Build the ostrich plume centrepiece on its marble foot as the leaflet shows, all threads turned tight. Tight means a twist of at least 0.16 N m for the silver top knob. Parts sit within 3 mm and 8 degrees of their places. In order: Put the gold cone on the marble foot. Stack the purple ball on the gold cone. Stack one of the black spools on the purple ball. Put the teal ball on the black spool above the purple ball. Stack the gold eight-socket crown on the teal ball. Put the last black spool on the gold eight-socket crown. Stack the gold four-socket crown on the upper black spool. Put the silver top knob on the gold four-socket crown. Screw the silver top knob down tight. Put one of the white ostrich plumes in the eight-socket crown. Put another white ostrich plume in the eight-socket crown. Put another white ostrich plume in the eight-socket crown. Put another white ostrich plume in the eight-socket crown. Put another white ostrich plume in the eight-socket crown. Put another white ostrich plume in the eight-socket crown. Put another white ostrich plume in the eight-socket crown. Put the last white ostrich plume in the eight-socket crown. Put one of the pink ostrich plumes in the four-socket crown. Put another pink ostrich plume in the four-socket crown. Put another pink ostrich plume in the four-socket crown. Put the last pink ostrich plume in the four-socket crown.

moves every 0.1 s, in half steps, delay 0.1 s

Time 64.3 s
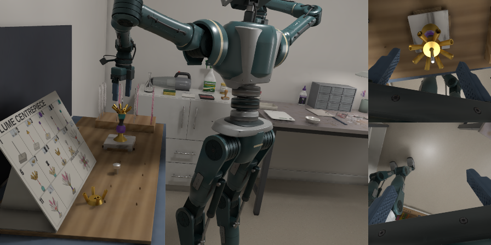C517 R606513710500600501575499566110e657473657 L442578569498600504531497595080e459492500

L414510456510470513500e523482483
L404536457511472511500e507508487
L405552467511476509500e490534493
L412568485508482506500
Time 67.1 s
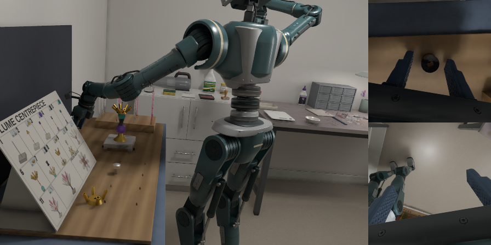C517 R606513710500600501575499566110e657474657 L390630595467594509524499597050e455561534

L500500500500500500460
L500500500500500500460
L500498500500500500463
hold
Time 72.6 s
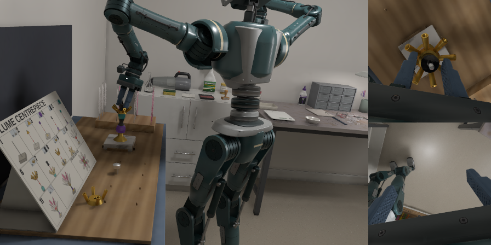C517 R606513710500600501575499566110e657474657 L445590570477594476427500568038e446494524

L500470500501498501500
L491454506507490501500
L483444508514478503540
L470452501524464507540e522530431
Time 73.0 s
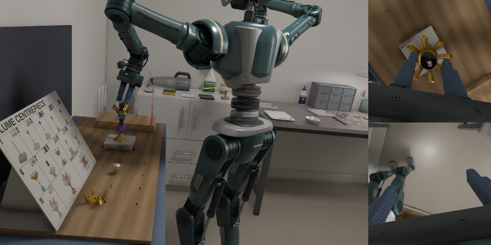C517 R606513710500600501575499566110e657474657 L444584571477595478425498566038e448493519

L458464491530452510540e524562414
L452476477530444510540e530596408
L453482467528442509540e537638418
L456490462527442507534e546660438
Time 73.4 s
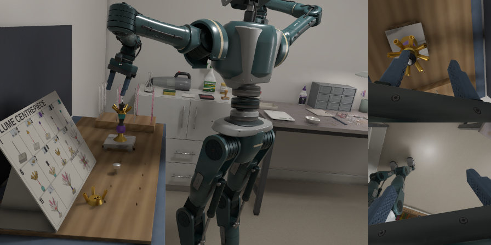C517 R606513710500600501575500566110e657474657 L435575568477597491407481530070e456514497

L458494452524440507500e553648459
L462500436521438507500e560618469
L466502429520436506500e560588475
L469508421517436503500e558554471
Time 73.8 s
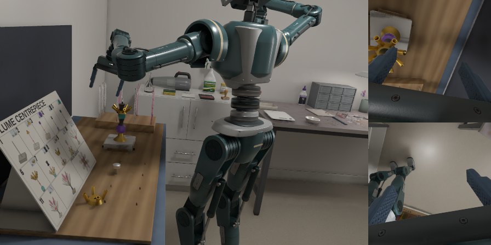C517 R606513710500600501575500566110e657474657 L426574557475597498405475481099e468541490

L475512415516436501500e560528464
L483516407516436501500e564516462
L491518402516436499500e567522468
L498522395514438497500e568532478
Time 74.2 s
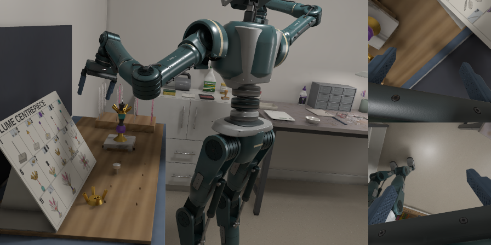C517 R606513710500600501575499566110e657474657 L422576540475597499422480441099e478546484

L506526393510438496500
L513528391509440494500
L520530393510444493500
L526532393509446494500
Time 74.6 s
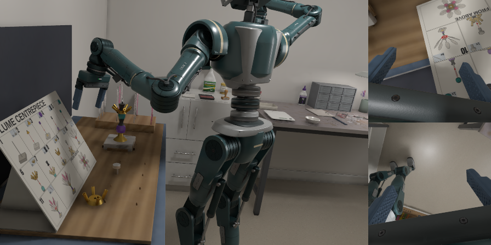C517 R606513710500600501575499566110e657474657 L423582514480598498462490408099e497555480

L530534394507448493500
L534534398506452492500
L539534400506454492500
L543536401506454492500
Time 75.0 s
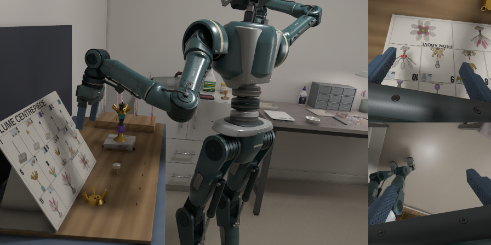C517 R606513710500600501575499566110e657474657 L431590491487599497499497400099e509559480

L544538403504456490500
L547540405504458490500
L549542407504458490500
L544550414503464492500e520508506
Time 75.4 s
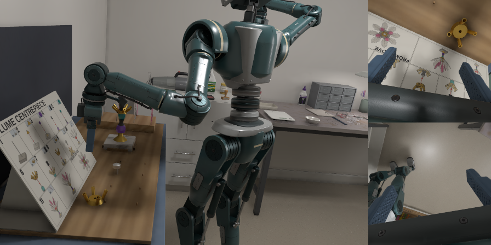C517 R606513710500600501575499566110e657474657 L440597472494600499528500404099e515560480

L537560427501472493500
L520570458501486496500
L507572487
L500558500
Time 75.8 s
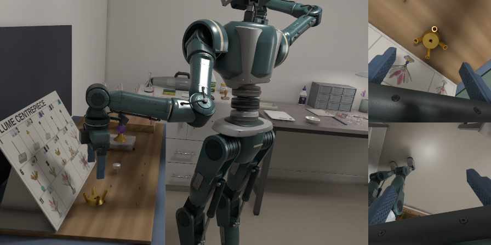C517 R606513710500600501575499566110e657474657 L448612457500600501548501412099e518563482

L499536501
L499516501
hold
hold
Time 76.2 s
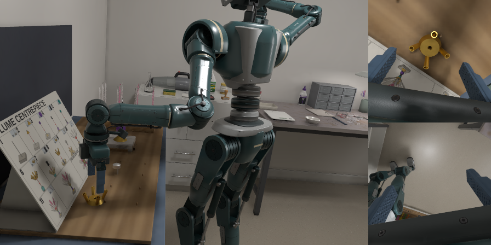C517 R606513710500600501575499566110e657474657 L448619457500600500547500412099e518564483

hold
hold
L501524499500498500500
L501546499e497518514
L503550500e496518516
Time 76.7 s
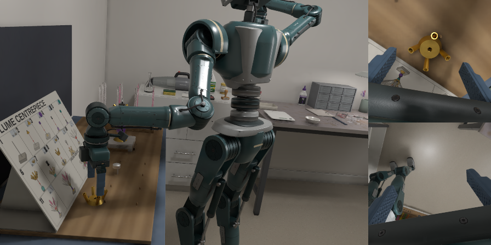C517 R606513710500600501575499566110e657474657 L448624457500600500548500412099e517566484

L500540500e497512511
L501522499
hold
hold
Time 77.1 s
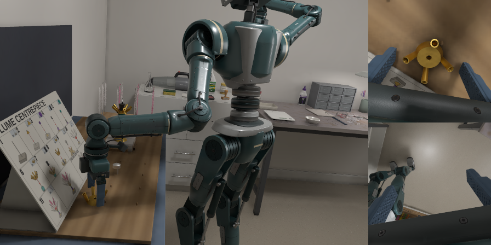C517 R606513710500600501575499566110e657474657 L448630457500600500548500412099e517567485

L500500500500500500460
L500500500500500500460
L500500500500500500460
L499500501500500500460
L500500500500500500460
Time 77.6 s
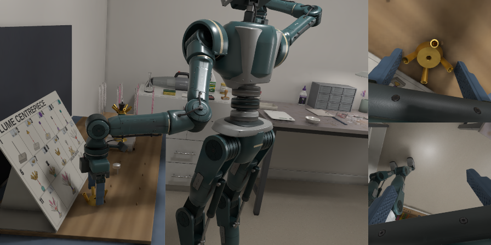C517 R606513710500600501575499566110e657474657 L448630457500600500548500412075e517567485

L500500500500500500490
L500500500500500500490
L500500500500500500490
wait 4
L501488499
L500472500
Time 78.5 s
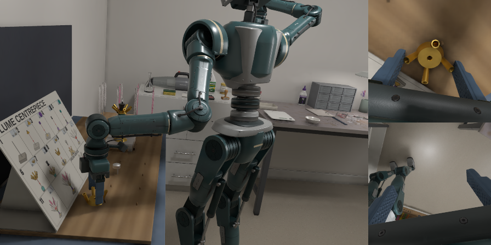C517 R606513710500600501575499566110e657474657 L448629457500600500548500412074e517567485

L497448506501504501500
L491428517503510506500
L480422542508522511500e511492494
L470424572513534518500e510500501
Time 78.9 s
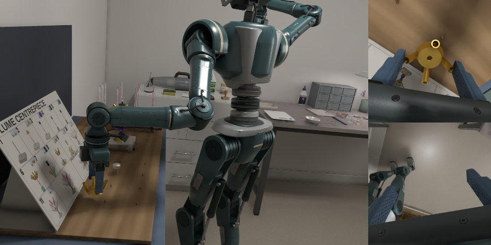C517 R606513710500600501575499566110e657474657 L447617459497600502543503410074e519564483

L467430592514540520500e507504504
L471438599513542518500e501506504
L475442600511542517500e497508506
L481444603511540514500
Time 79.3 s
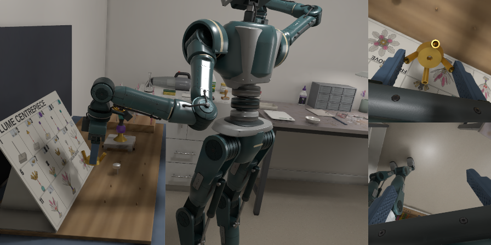C517 R606513710500600501575499566110e657474657 L441604476486598512517515403074e520565484

L487446606510540513500
L490448609507540513500e484490493
L495452609506540509500e480478483
L499454607503538506500
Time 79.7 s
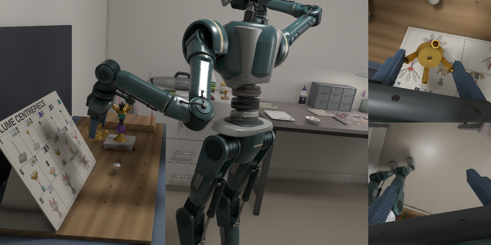C517 R606513710500600501575499566110e657474657 L437591499481595523485521403074e518565484

L504456609499536504500
L507456609497536503500
L509460606494534500500e434456481
L512462606490532499500e419444481
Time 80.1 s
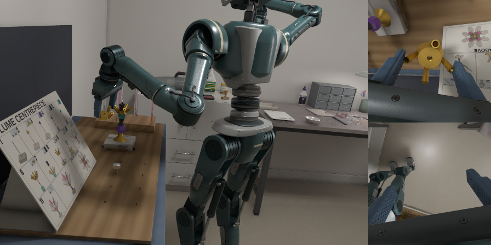C517 R606513710500600501575499566110e657474657 L438581523485595528458519411074e508561482

L515468606486528497500e402450498
L515470606484526496500e385444515
L516474608480522494500e371422526
L516480605479518493500e365396543
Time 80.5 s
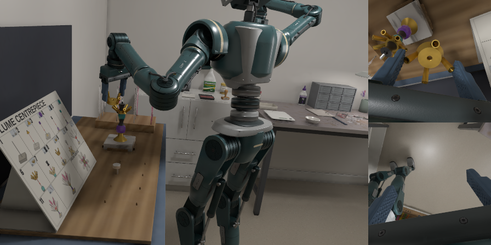C517 R606513710500600501575499566110e657474657 L441573550494598519438511422074e480544482

L517492593477514491500
L515502578479508493500
L508512551486502497500
L501518527494500497500
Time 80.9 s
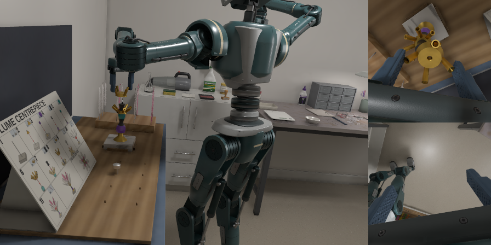C517 R606513710500600501575499566110e657474657 L445572568500600502431501427074e458519495

L499512510
hold
hold
L500500500
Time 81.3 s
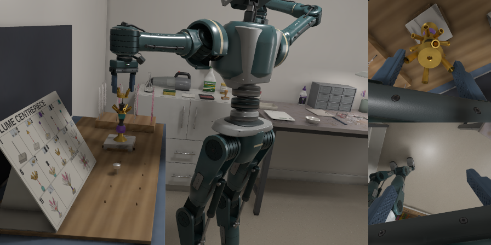C517 R606513710500600501575499566110e657474657 L445574570501600501431501427074e457517496

hold
L500504500
L500508500
L500516500
L500522500
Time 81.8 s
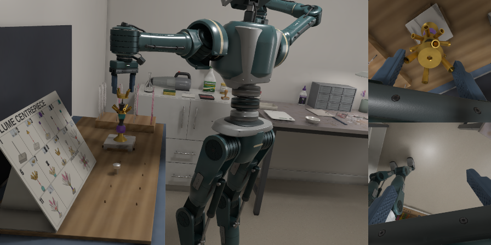C517 R606513710500600501575499566110e657474657 L445576570501600501431501427074e457517496

L500524500
L500522500
L500516500
L500512500
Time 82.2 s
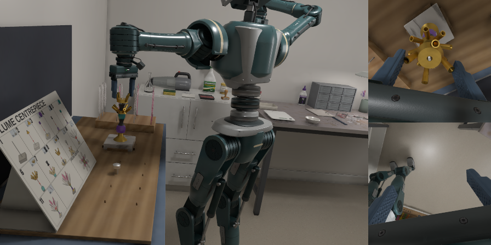C517 R606513710500600501575499566110e657474657 L445580570501600501431501427074e456517497

hold
L500502500
hold
hold
L500502500500500500514
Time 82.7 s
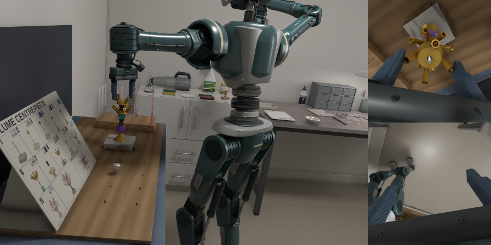C517 R606513710500600501575499566110e657474657 L445581570501600501431501427074e456517497

hold
L500500500
hold
hold
hold
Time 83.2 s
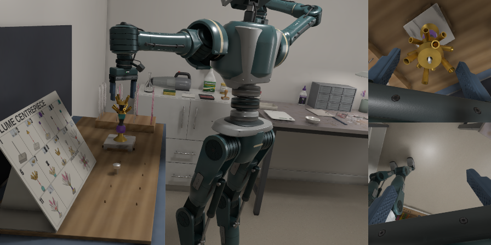C517 R606513710500600501575499566110e657474657 L445582570501600501431501427088e456517497

L500486500
L500470497
L500452497
L500440494500498500464
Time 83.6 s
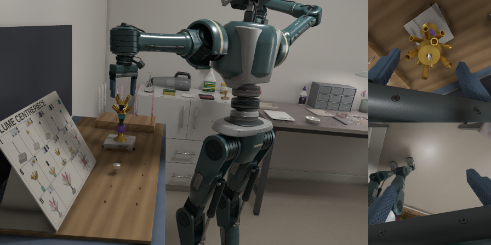C517 R606513710500600501575499566110e657474657 L445577570501600501431501427088e457517496

L500446469500484500500
L502466439500466500500
L505504414500448500500e571602449
L509538401499438499500e592596445
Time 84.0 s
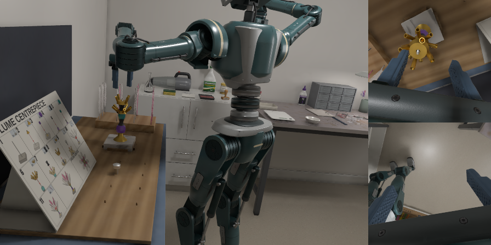C517 R606513710500600501575499566110e657474657 L445568561500600502445502417060e462527491

L510560397499434499500e609582448
L510568402497434500500e613572458
L512574404497436500500e616560469
L512578407497438500500e615546477
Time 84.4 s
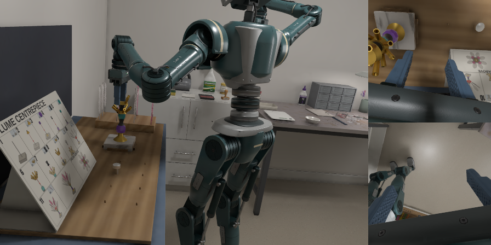C517 R606513710500600501575499566110e657474657 L448581540501600502491502400052e484546481

L513580411499438501500e610534484
L513580414499438501500e603530493
L516580414497436500500e598540510
L516582417499436499500e586540519
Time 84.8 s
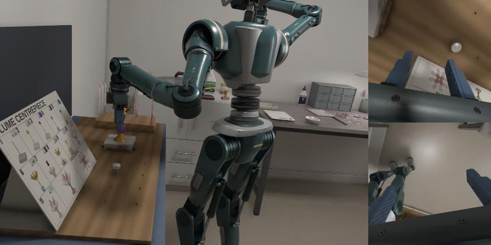C517 R606513710500600501575499566110e657474657 L451600518500600501543501410052e513557478

L514578427500440500500
L513568439499448501500
L507552462499468501500
L503536483
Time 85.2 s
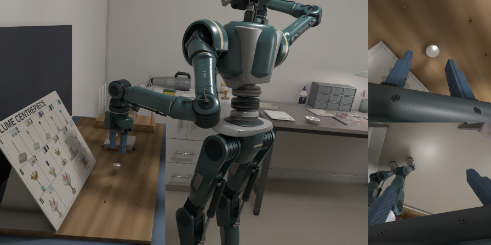C517 R606513710500600501575499566110e657474657 L454615505500600501573501431052e525562482

L499518496
hold
hold
hold
L501522499
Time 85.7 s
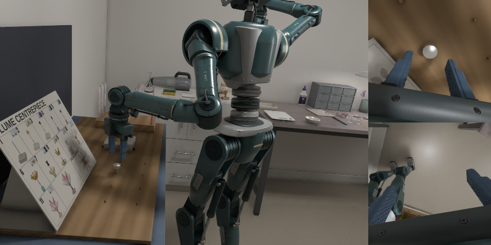C517 R606513710500600501575499566110e657474657 L454617504500600501573501432052e526563482

L503546497
L501550499
L500540500
L500522500
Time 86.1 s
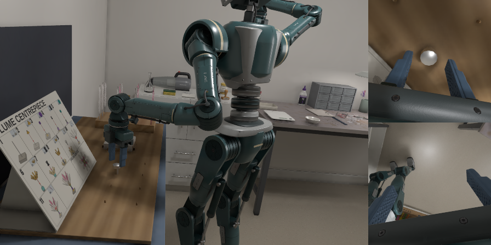C517 R606513710500600501575499566110e657474657 L454626504500600501573501432052e526565484

hold
L500500500
L500500500500500500460
L500500500500500500460
L500500500500500500460
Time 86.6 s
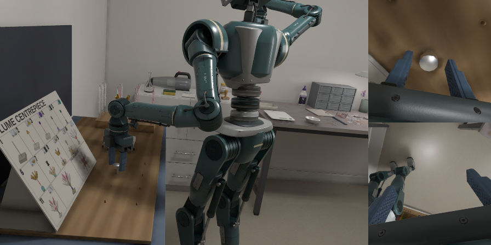C517 R606513710500600501575499566110e657474657 L454628504500600501573501432050e526565484

L500500500500500500460
hold
hold
hold
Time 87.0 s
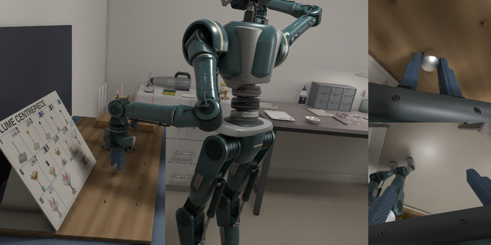C517 R606513710500600501575499566110e657474657 L454628504500600501573501432026e526565484

hold
L500486500
L501470499
L500448503503500500500
L499428513504502501500
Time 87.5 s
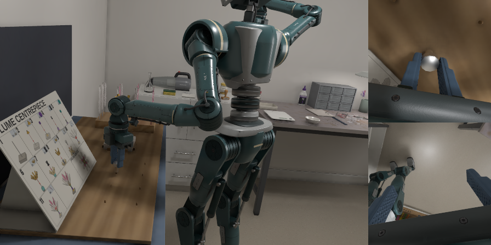C517 R606513710500600501575499566110e657474657 L455623504500600501573501432026e526564483

L493410535511506503500
L490404555520510506500
L486404568523512506500
L484408575521514504500
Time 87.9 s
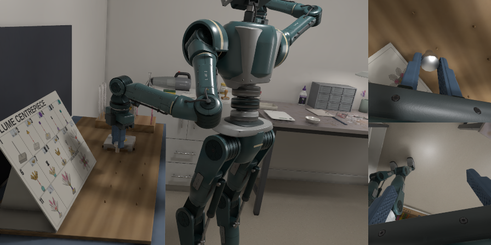C517 R606513710500600501575499566110e657474657 L453604513496599511569511429026e523562482

L485412579518514502500e441496497
L485416582517514500500e428476487
L485418585513512499500e415462483
L485424588508512497500e401448485
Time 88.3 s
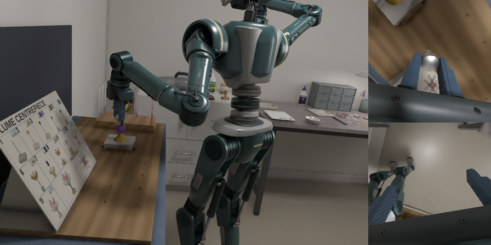C517 R606513710500600501575499566110e657474657 L449584530497597524561521424026e507557479

L485432590501508496500e387444499
L487442595493504493500
L487456598483494494500
L488470599475486497500
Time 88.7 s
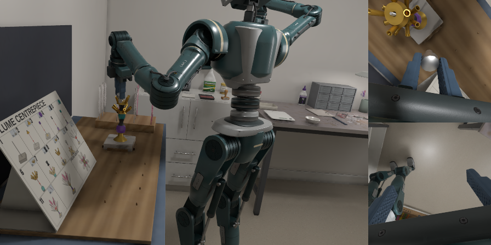C517 R606513710500600501575499566110e657474657 L446570550502597522558517421026e479543482

L494494593472476500500
L498514578473472501500
L500524548484480501500
L500526523493490501500
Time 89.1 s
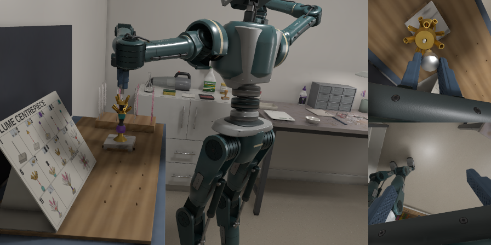C517 R606513710500600501575499566110e657474657 L445570569501600502571501429026e458518495

L500518506
hold
hold
hold
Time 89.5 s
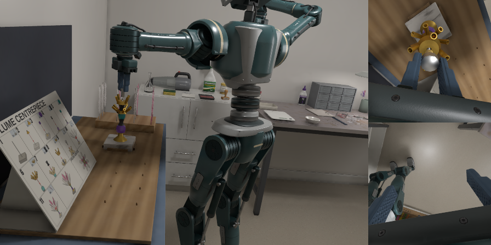C517 R606513710500600501575499566110e657474657 L445573570500600501573500431026e457517496

L500502500500500497500
L499502499499500496500
L499504499497500497500
L500508500497500497500
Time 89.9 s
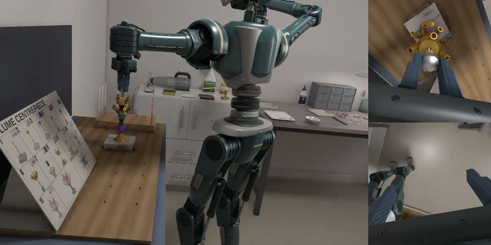C517 R606513710500600501575499566110e657474657 L445573570502600500573498431026e456516496

L500510500
L500510500
L500510500
L500508500
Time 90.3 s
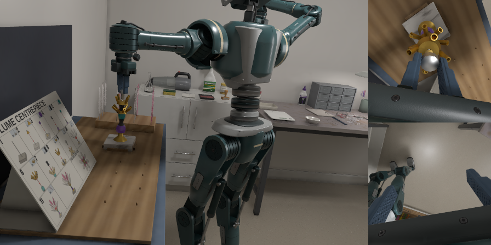C517 R606513710500600501575499566110e657474657 L445576570503600499573497431026e456516497

L500504500
hold
hold
L501502499499548499500
L500502500499596499500
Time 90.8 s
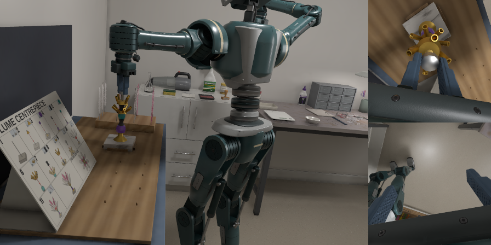C517 R606513710500600501575499566110e657474657 L445576570503600499570497428026e455515498

L500502500500614500500
L500502500500616500500
L500502500499614499500
L500502500500614500500
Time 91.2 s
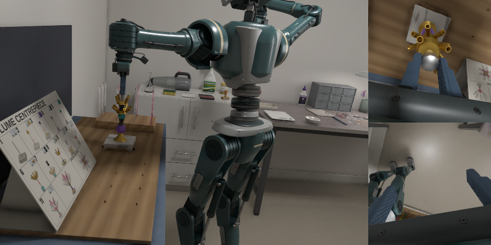C517 R606513710500600501575499566110e657474657 L445576571501600497493497400026e455514498

L500502500500614500500
L500502500500616500500
L501502499500614500500
L501502499500614500500
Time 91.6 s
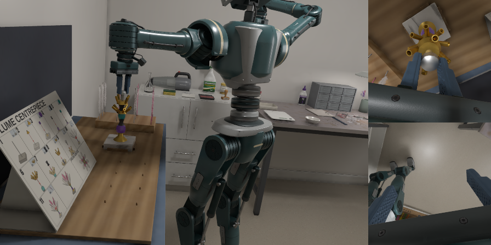C517 R606513710500600501575499566110e657474657 L445576571498600498420497441026e456515497

L501502499500616500500
L503502500500616500500
L503502500500616500500
L503502500500616500500
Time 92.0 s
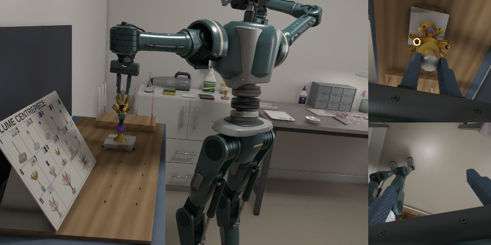C517 R606513710500600501575499566110e657474657 L445576571497600500401497512026e456517496

L501502499500614500500
L501502499500614500500e506510492
L501502499500614500500
L501502499500614500500
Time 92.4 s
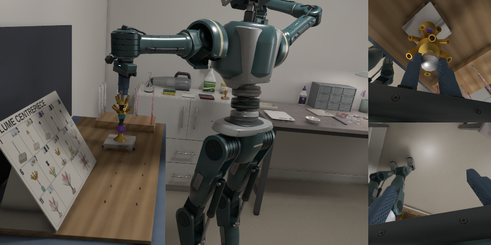C517 R606513710500600501575499566110e657473657 L445576571498600504454496589026e458519495

L501502499500616500500
L501502499500616500500
L501502499501614499500
L501502499501614499500
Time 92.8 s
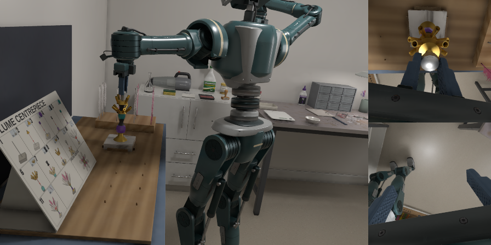C517 R606513710500600501575499566110e657474657 L445576571501600504538496593026e458520494

L501502499500614500500
L501502499501608499510
L501502499501568499508
L500500500500524500500
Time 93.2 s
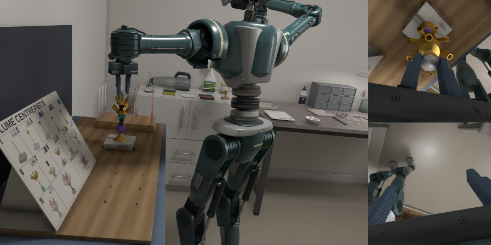C517 R606513710500600501575499566110e657474657 L445576570504600503592495538035e458519495

hold
L500500500500492500500
L500496500499450499500
L499492501497406500500
